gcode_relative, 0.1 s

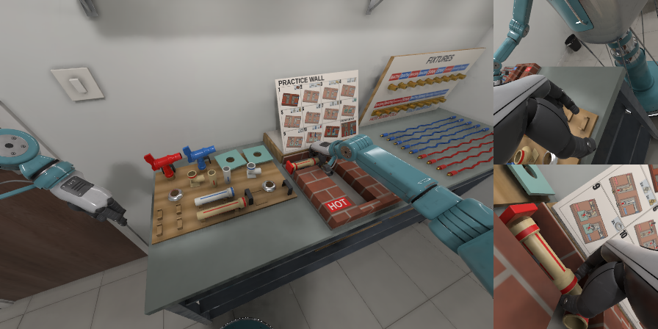R 686 -296 35, 24 -12 -96, 90 40 17, 12, tips 15 29 124, 15 67 125, 6 45 63. L 363 341 123, 0 1 -100, 20 98 1, 29, tips 15 -17 124, 15 -77 125, 6 -44 74. Base. Head 0 43. Camera 154 0 510, 73 0 -68, 0 -100 0

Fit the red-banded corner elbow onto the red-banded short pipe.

T1 G91 G1 X0.1 Y0.4 Z6.0 A0.0 B0.0 C0.0 S14.2
T1 M100 (thumb) -0.2 -1.8 0.1
T1 M100 (index) -0.1 1.0 0.1
T2 G91 G1 X0.0 Y0.0 Z0.0 A0.0 B0.0 C0.0 S28.6
